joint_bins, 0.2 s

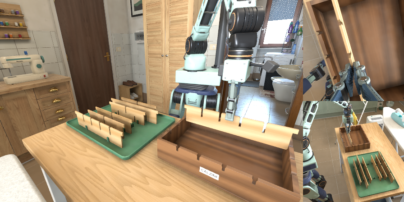R joints -33 37 -11 94 9 50 -61, 510 225 132, 0 1 -100, 98 -19 0, 4. Torso joints 402. Base. Camera 1035 201 364, -83 -43 -36, -45 89 -4

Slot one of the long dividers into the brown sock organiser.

128 133 129 130 128 120 128 0 128 128 128 128
